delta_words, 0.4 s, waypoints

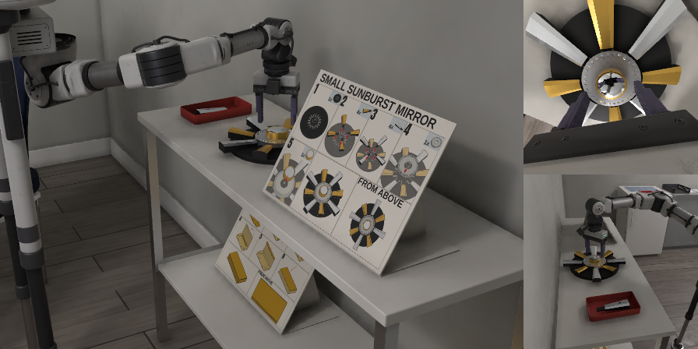R 37 621 1808, 1 100 0, 97 -1 -24, 75. Base. Camera 698, 0 39 92, 100 0 0

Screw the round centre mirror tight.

R left 34 up 62 near 4 tipnear 1 ccw 9 tipright 9 open 35 B500500500
